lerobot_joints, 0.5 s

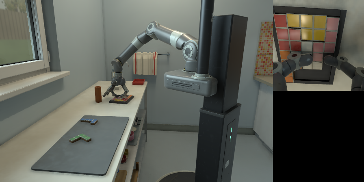R joints 15 66 28 73 -49 57 -25, 723 13 25, -1 1 -100, 87 50 0, 23, tips 0 -24 158, 30 122 160, 0 22 160, -30 120 161. Torso joints 808. Camera -468 965 479, 69 -67 -26, -70 -72 -1
{"j1.pos": 15.4, "j2.pos": 66.4, "j3.pos": 27.5, "j4.pos": 73.0, "j5.pos": -48.5, "j6.pos": 57.1, "j7.pos": -25.1, "grip.pos": 15, "thumb_x.pos": 0.0, "thumb_y.pos": -24.4, "thumb_z.pos": 158.0, "index_x.pos": 30.3, "index_y.pos": 121.5, "index_z.pos": 159.9, "middle_x.pos": 0.0, "middle_y.pos": 21.8, "middle_z.pos": 160.5, "ring_x.pos": -30.3, "ring_y.pos": 119.5, "ring_z.pos": 160.9, "t1.pos": 807.9}

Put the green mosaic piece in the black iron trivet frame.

{"j1.pos": 15.8, "j2.pos": 63.8, "j3.pos": 27.9, "j4.pos": 74.0, "j5.pos": -47.9, "j6.pos": 58.8, "j7.pos": -26.1, "grip.pos": 19, "thumb_x.pos": 0.0, "thumb_y.pos": -27.4, "thumb_z.pos": 158.0, "index_x.pos": 30.3, "index_y.pos": 126.0, "index_z.pos": 155.5, "middle_x.pos": 0.0, "middle_y.pos": 24.8, "middle_z.pos": 160.5, "ring_x.pos": -30.3, "ring_y.pos": 123.8, "ring_z.pos": 157.5, "t1.pos": 808.0}
